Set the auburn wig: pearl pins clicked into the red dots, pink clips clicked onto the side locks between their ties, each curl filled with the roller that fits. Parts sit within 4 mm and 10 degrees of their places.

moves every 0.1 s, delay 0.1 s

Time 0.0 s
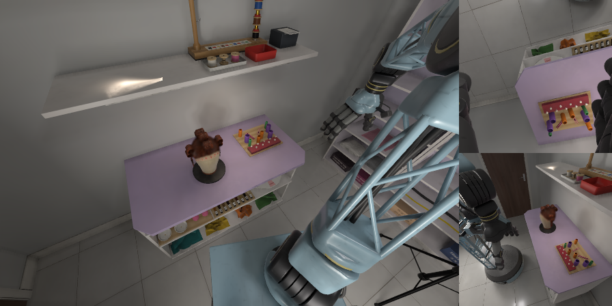C548 R624622390500600500401500485152t500408676i530590678m500590678r470590678e570511297

hold
Ri500503499r500503499
Ri500513494r500513494
Ri500520490r500520490
Ri500528482r500528482
Ri500522485r500522485
Ri500515489r500515489
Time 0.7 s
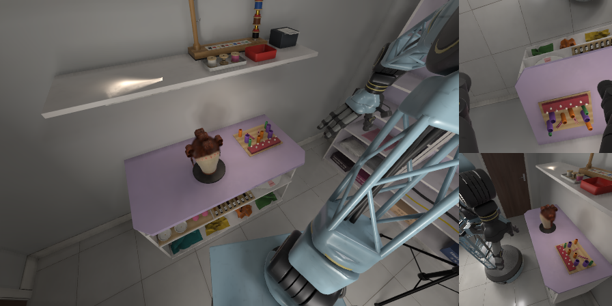C548 R624622390500600500401500485152t500407676i530613666m500590678r470613666e570511297

Ri500508494r500508494
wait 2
B500500501
B500500505
B500500511
B500500517
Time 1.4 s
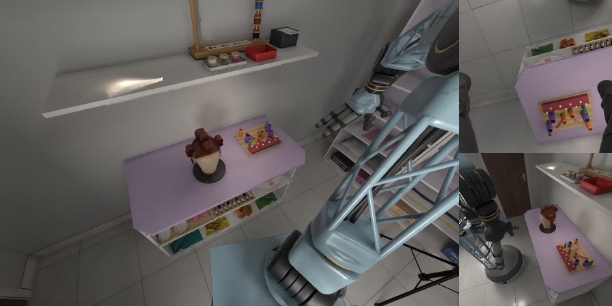C548 R624622390500600500401499485152t500407676i530624658m500590678r470624658e569511297

B500500523
R499500500 B500500528
B500500533
B500500537
B500500542
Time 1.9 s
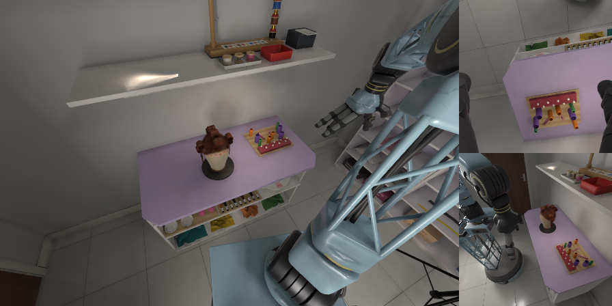C548 R623622390500600500401499485152t500407676i530624658m500590678r470624658e569511297

B500500547
R499500501 B500500552
B500500556
B500500560
B500500563
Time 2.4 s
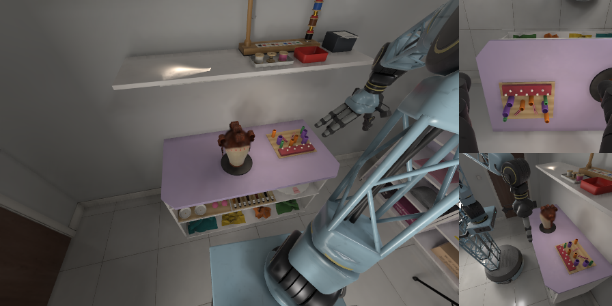C548 R623622391500600500401499485152t500407676i530624658m500590678r470624658e569511297

B500500566
B500500569
B500500572
B500500575
R499499500 B500500577
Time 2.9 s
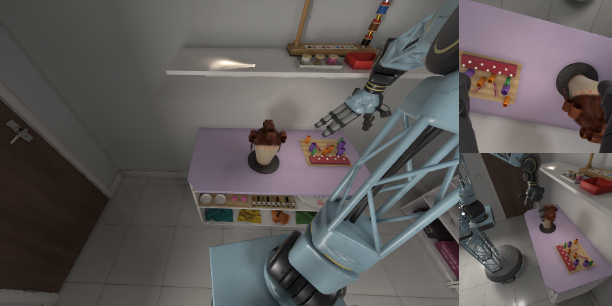C548 R623622391500600500401499485152t500407676i530624658m500590678r470624658e569511297

B500500578
B500500579
B500500581
B500500581
B500500581
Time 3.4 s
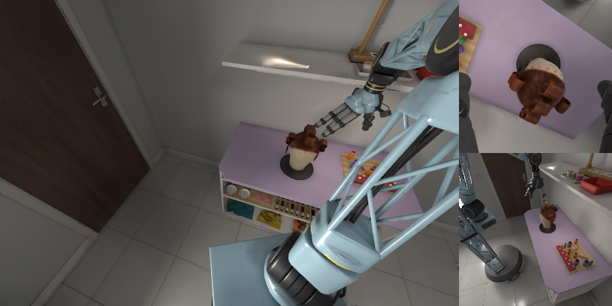C548 R623622391500600499401499485152t500407676i530624658m500590678r470624658e569511297

B500500581
B500500580
B500500579
B500500578
B500500576
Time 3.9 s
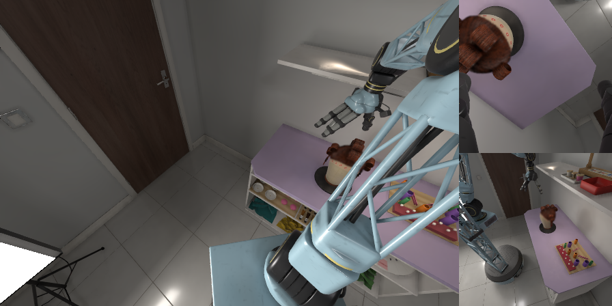C548 R623622391500600499401500485152t500407676i530624658m500590678r470624658e569511297

B500500574
B500500572
B500500569
B500500565
B500500562
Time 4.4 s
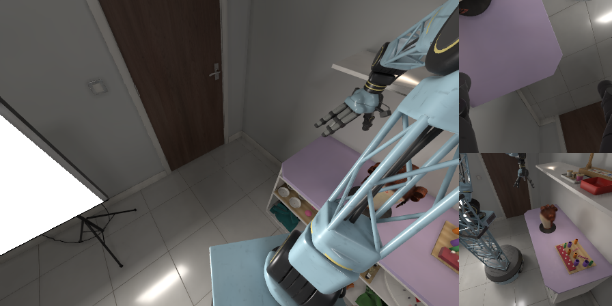C548 R623622391500600499401500485152t500407676i530624658m500590678r470624658e569511297

B500500558
B500500554
R501500499 B500500550
B500500546
B500500541
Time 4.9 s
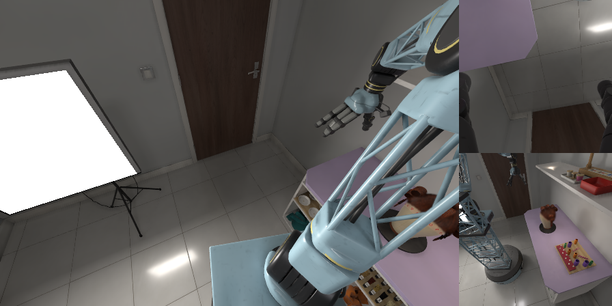C548 R623622391500600499401500485152t500407676i530624658m500590678r470624658e569511297

B500500536
B500500531
B500500526
R501500500 B500500520
B500500515
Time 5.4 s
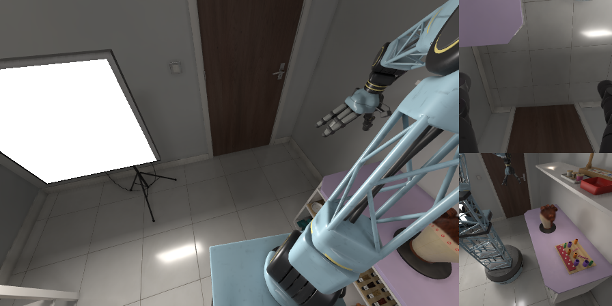C548 R623622390500600500401500485152t500407676i530624658m500590678r470624658e569511297

R501500499 B500500510
hold
B494500500
B484500499
B471500500
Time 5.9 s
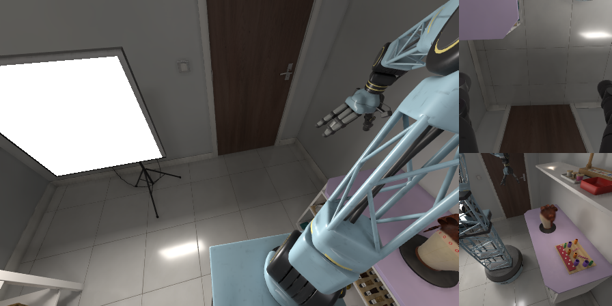C548 R624622390500600499401500485152t500407676i530624658m500590678r470624658e570511297

B460500500
B450500500
B443500500
B438500500
B436500500
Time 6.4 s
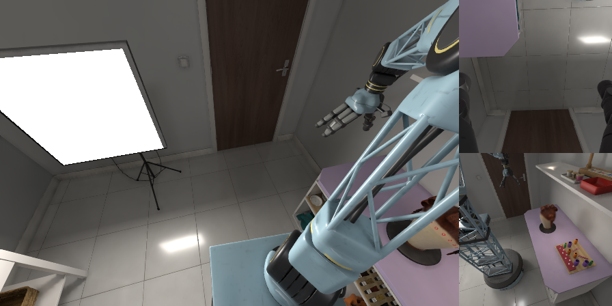C548 R623622390500600499401500485152t500407676i530624658m500590678r470624658e569511297

R500500500 B437500500
B440500500
B445500500
B452500500
B463500500
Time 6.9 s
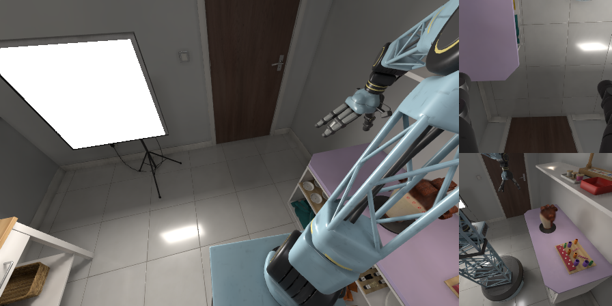C548 R623622390500600500401500485152t500407676i530624658m500590678r470624658e569511298

B474500500
B487500500
B496500498
B500500492
B501500483
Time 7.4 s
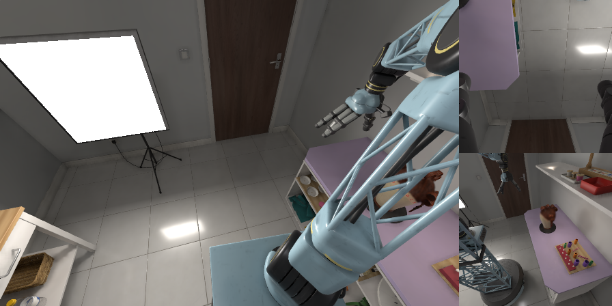C548 R623622390500600500401500485152t500407676i530624658m500590678r470624658e569511297

B501500474
R501500500 B500500467
R501500500 B500500459
B500500452
R501500499 B500500446
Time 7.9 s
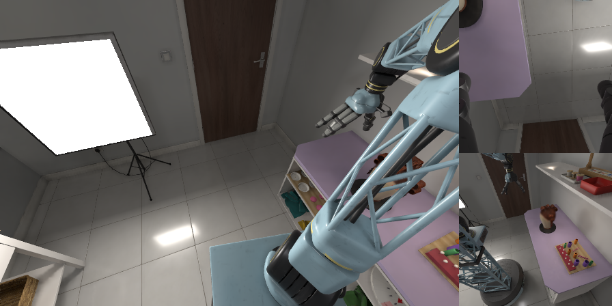C548 R624622390500600500401500485152t500407676i530624658m500590678r470624658e570511297

B500500440
B500500435
B500500430
B500500427
R501500500 B500500425
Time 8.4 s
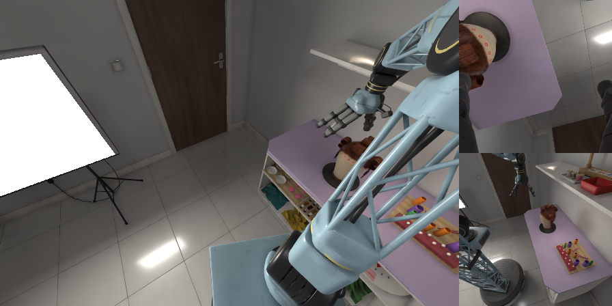C548 R624622390500600500401500485152t500407676i530624658m500590678r470624658e570511297

B500500424
B500500423
B500500423
B500500424
B500500426
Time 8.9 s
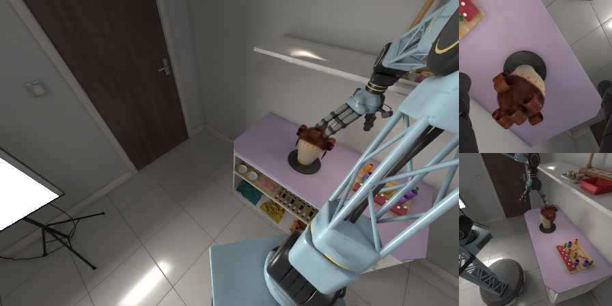C548 R624622390499600500401499485152t500407676i530624658m500590678r470624658e570511297

B500500429
B500500433
B500500438
B500500444
R499500500 B500500451
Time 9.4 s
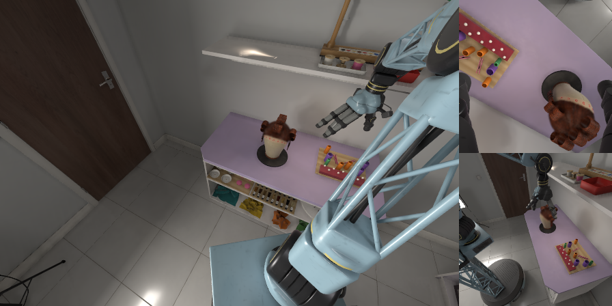C548 R624622390499600500401499485152t500407676i530624658m500590678r470624658e570511297

B500500457
B500500464
R499499500 B500500472
B500500481
B500500489
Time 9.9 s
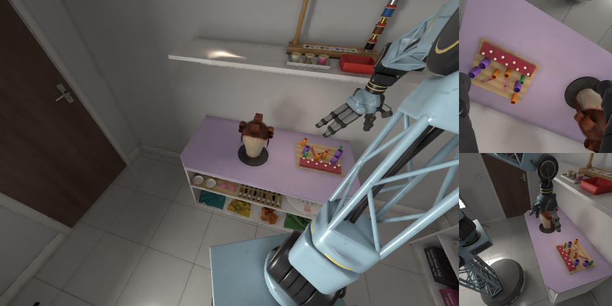C548 R624622390499600500401499485152t500407676i530624658m500590678r470624658e569511297

R499500501
hold
R499500500
hold
hold
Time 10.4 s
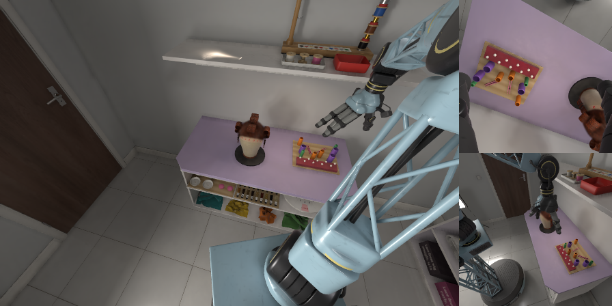C548 R624622390500600500401499485152t500407676i530624658m500590678r470624658e570511297

R498512511t500501500m500499500
R497525523t500504500m500496500
R497537532t500508500m500492500
R496544534t500510500m500490500
R495549533503500500500t500511500m500490500
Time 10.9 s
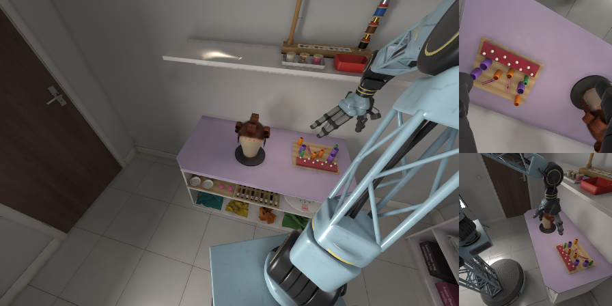C548 R623631399499600499401499485151t500411676i530624658m500586679r470624658e575515305

R495553533505501500500t500509499m500490499
R496555531506501501500t500508499m500489499
R496556530507501501500t500506499m500489499
R497556529507501500500t500506500m500490500
R497556527507501500500t500507500m500489500
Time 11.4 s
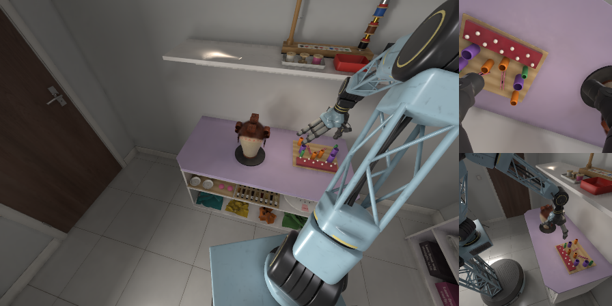C548 R620660416498600506401499486121t500425676i530624658m500569678r470624658e585526323

R497557526507500500500t500508500m500489500
R497558525507501500500t500509500m500488500
R497559523507501501500t500509500m500488500
R497558522507501501500t500509500m500488497
R498554518507501500500t500509500m500488492
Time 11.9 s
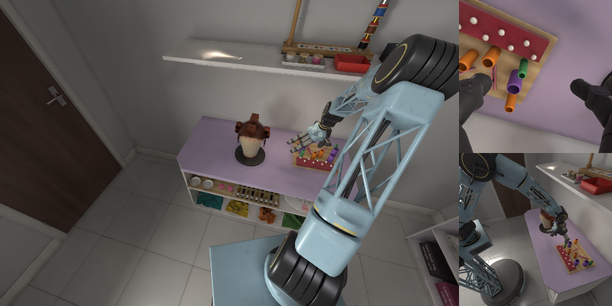C548 R618692431497599516401499488095t500435676i530624658m500553678r470624658e595543340

R498548515506501500500t500509500m500489487
R499538510505500500500t500509500m500489485
R500528506504500500500t500509500m500490490
R500514503t500510496m500490495
R500504501t500511491m500490499
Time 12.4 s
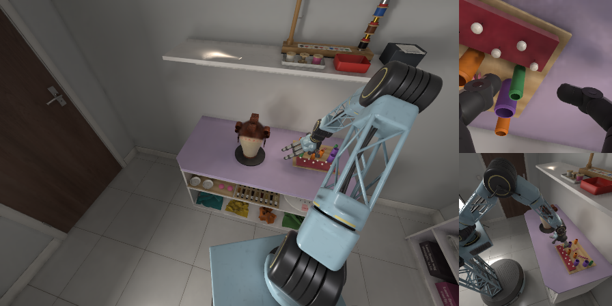C548 R617715438497597525401500489064t500447676i530624658m500534662r470624658e602558351

Rt500512486m500490499
R500500499t500511485m500489500
Rt500510489m500495500
Rt500508494m500495500
Rt500507498
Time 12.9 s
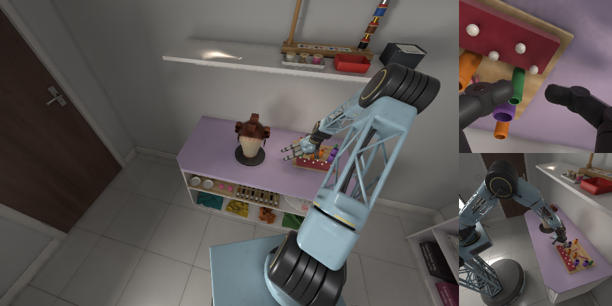C548 R617716438497597526401500489032t500465660i530624658m500520660r470624658e603559351

Rt500506501
Rt500505501
Rt500507501
Rt500506500
Rt500506500
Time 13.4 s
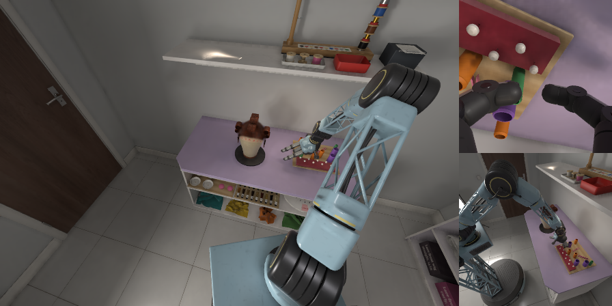C548 R618716438497597526401500489021t500473658i530624658m500517660r470624658e603559351

Rt500505500
Rt500500499m500498499
Rt500502498i500499501m500495498r500499501
Rt500502500i500501499m500499500r500501499
R500506500t500502499i500500499m500498499r500500499
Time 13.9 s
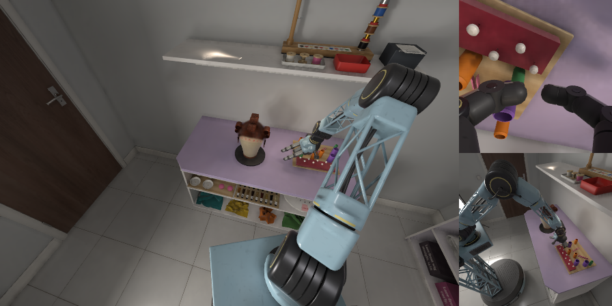C548 R618716438497597526401500489015t500478658i530624658m500516659r470624658e603559351

R500515500t500502500i500502498m500503501r500502498
R500520500t500501500i500503497m500502501r500503497
R500517499
R500510499
hold
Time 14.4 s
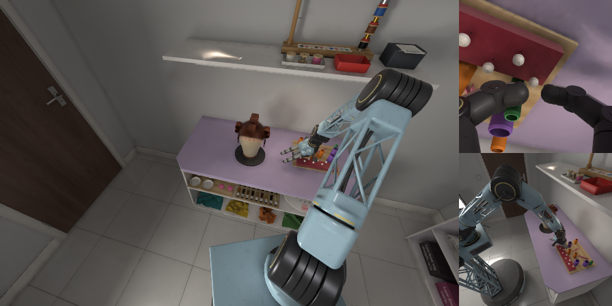C548 R618723438497597526401500489013t500480658i530622659m500516660r470622659e604563353

hold
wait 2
Ri500502498r500502498
Rt500504500m500496500
Rt500505500m500495500
Ri500503497m500495500r500503497
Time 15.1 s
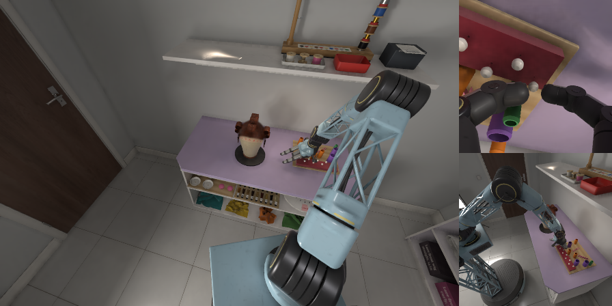C548 R618724438497597526401500489012t500481658i530622660m500516660r470622660e605564354

Rt500504500m500495500
Rt500504500m500495500
Rt500500499m500497498
Rt500502498i500501499m500494496r500501499
Rt500504496i500497503m500491493r500497503
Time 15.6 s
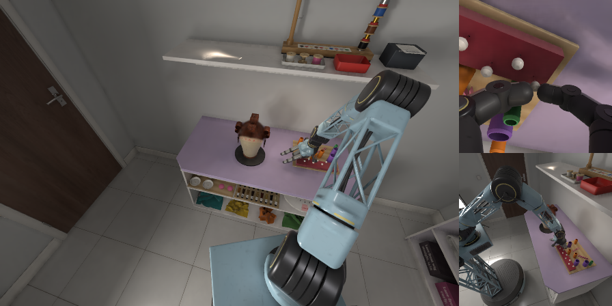C548 R618724438497597526401500489004t500485658i530621661m500512661r470621660e605564354

R500495500i500493505m500491494r500493505
R500487500t500506497i500492506m500490495r500492506
R499480500i500492506r500492506
R499479499i500492505r500492505
R494478497499499498500i500493505r500493505e483482497
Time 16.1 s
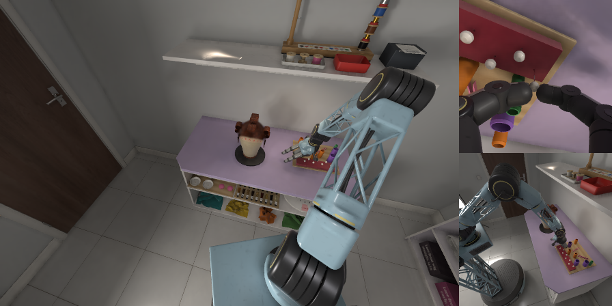C548 R617719438497597526401500489004t500484658i530613667m500511660r470613667e604561352

R486478492496496495500i500496502r500496502
R473478487494493491500i500496502r500496502e454473504
R463479481492490488500t500507496i500499501r500499501e446472504
R456480477489489486500i500496502r500496502e442473503
R451481476488489485500e443477501
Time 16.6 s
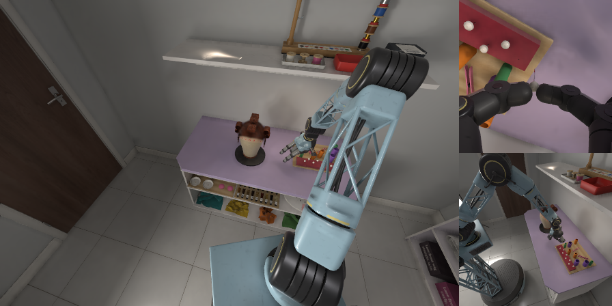C548 R607708432506598519403510479004t500484658i530605672m500511660r470605672e586548352

R450484476488490484500i500502499r500502499e451482500
R453486476488491485500e457488500
R456488478488491486500e456492502
R454489478487491486500e453495504
R450489477486491486500
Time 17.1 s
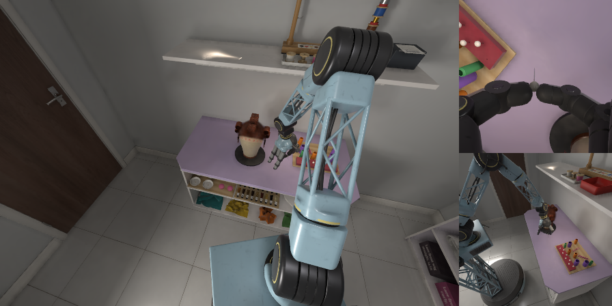C548 R583699420530595502414528457004t500484658i530605672m500511661r470605672e560539351

R447489477485490486500
R444488477484490485500
R440488478483490484500
R438487480481489485500
R438488486480489485500
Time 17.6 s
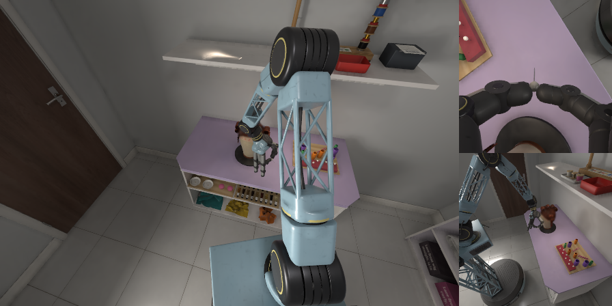C548 R555692407555582486433534434004t500484658i530606672m500511661r470606672e535540354

R438488494480489486500
R439491506480489487500
R443494520480489487500
R450499531480489488500
R458505537481489489500
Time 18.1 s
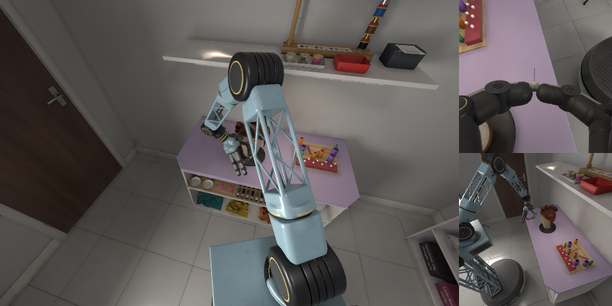C548 R523685408577559475457519412004t500484658i530606672m500511661r470606672e511556364

R465508539481489490500
R470511541482489491500e459563515
R472512542483488491500e448563504
R474512541483488492500e448563497
R476512540484487493500e460562498
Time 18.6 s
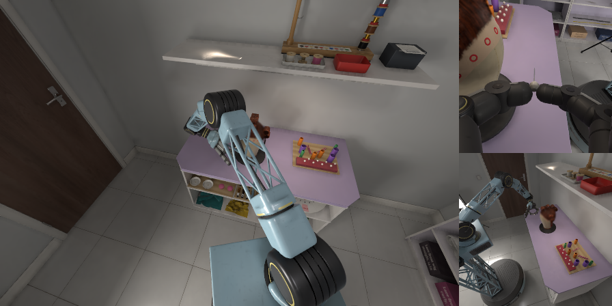C548 R505688429590536474476492403004t500484658i530606672m500511661r470606672e490588373

R482512540485487493500
R487512539485488493500
R496511534486489494500
R509508523490490495500
R514503513494493496500
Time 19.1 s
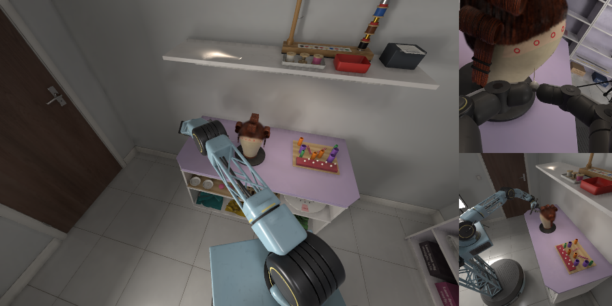C548 R496694450597520485492465407004t500484658i530606672m500511661r470606672e479620374

R509501506497496498500
hold
hold
hold
hold
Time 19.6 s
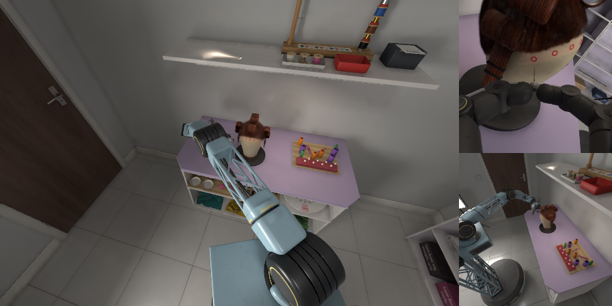C548 R500695453598516490497460409004t500484658i530606672m500511661r470606672e479622374

hold
R501500500
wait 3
R501499500
R503498501
R505498502
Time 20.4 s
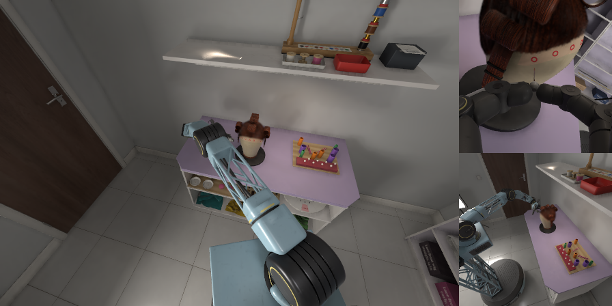C548 R500695453598516490497460409004t500484658i530606672m500511661r470606672e479622374

R505498502500501499500
R505498502
R505499501
R505499500
hold
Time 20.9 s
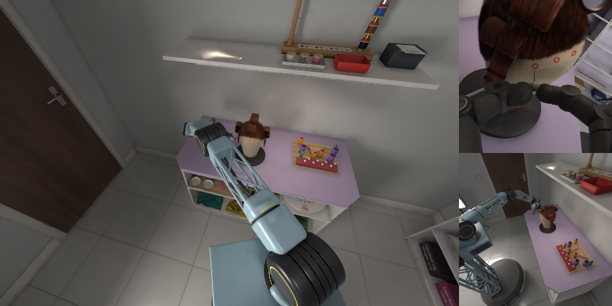C548 R503694454598515489496460409004t500484658i530606672m500511661r470606672e480622375

R502500500
hold
R502499500
R502499500
hold
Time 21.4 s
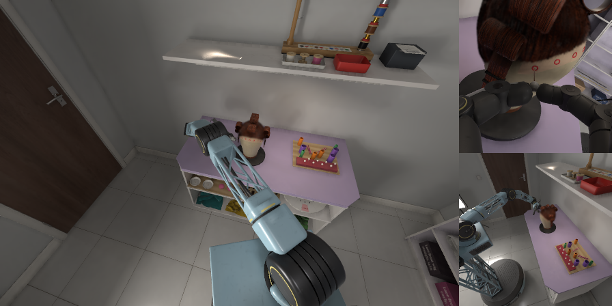C548 R504694454598515489496460409004t500484658i530606672m500511661r470606672e481621375

R502500500
R502500500
R504499500
R504499500
hold
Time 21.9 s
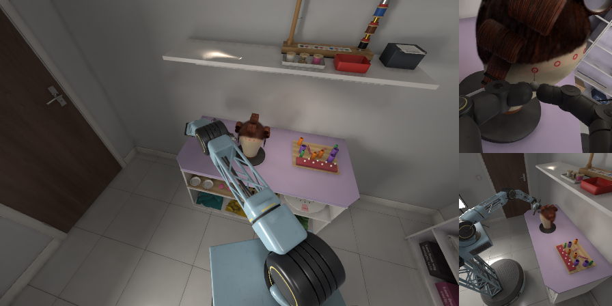C548 R505694454598515489496460409004t500484658i530606672m500511661r470606672e481620375

hold
hold
R501500500
R503500500
R506500500
R507499500
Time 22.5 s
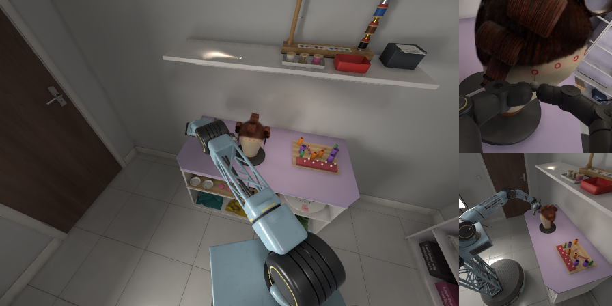C548 R506693454598515489496460409004t500484658i530606672m500511661r470606672e481619376

R507499500
R506499500
R506500500
R508499500
R510499500
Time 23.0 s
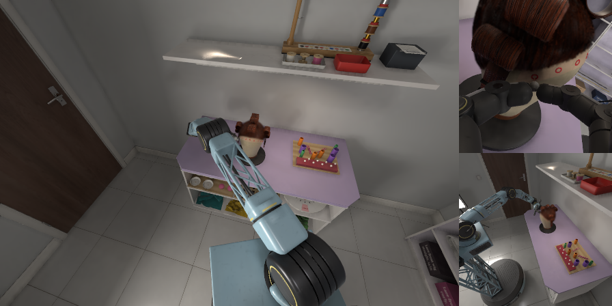C548 R509693454598515489496460409004t500484658i530606672m500511661r470606672e483617376

R509499500
hold
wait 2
Rt500504498i500501499m500494497r500501499
R501500500t500501500i500501500m500499500r500501500
R499500500t500499500m500501500
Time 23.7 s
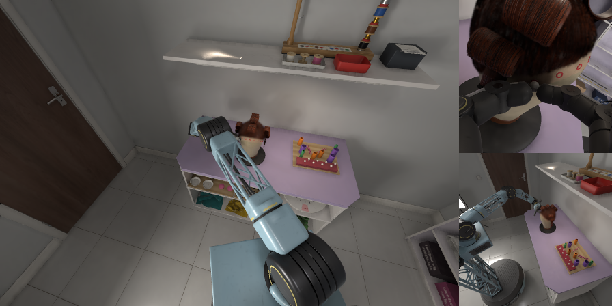C548 R511693454598515489496460409004t500484658i530605672m500511661r470605672e483616376

R497500500
R495500500t500498500m500502500
R494500500t500496500i500507495m500505500r500507495
R495500500i500512491m500505500r500512491
R497499498t500498500i500513490r500513490
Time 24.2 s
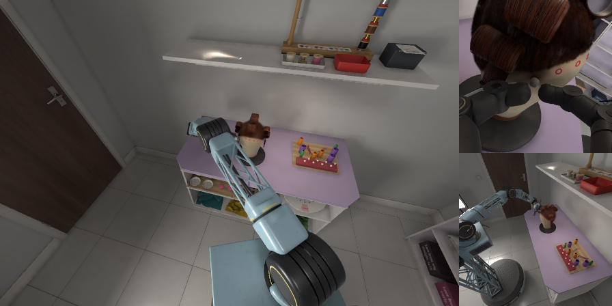C548 R509693454598515489496460409009t500482658i530609669m500514661r470609669e482617376

R498498496i500512491r500512491
R499498494i500508493r500508494
R499498494i500505496r500505496
R499497495m500500499r500502498
R499498495i500502499
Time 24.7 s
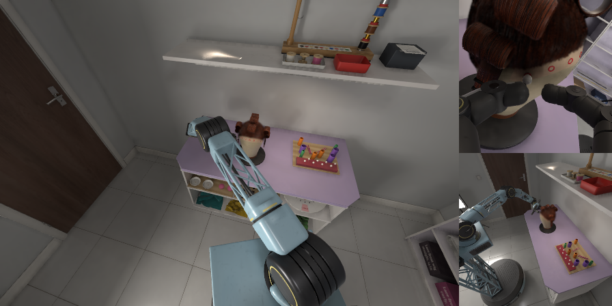C548 R508692452598515489496460408013t500480658i530624658m500517661r470624658e482615375

R499498495
R500498496r500503497
R503498498i500501499
R505499500
R506500500
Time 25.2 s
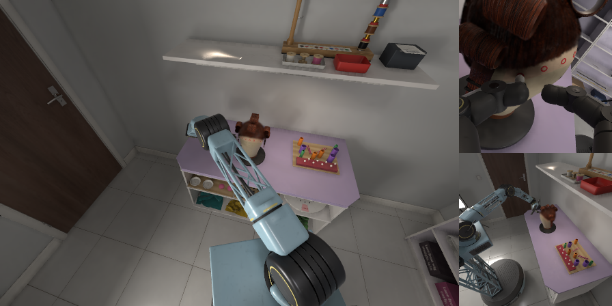C548 R508691450598515489496460408013t500480658i530623658m500517660r470622660e481612375

R506500499
R506499500
R506499500
R508499500
R508499500
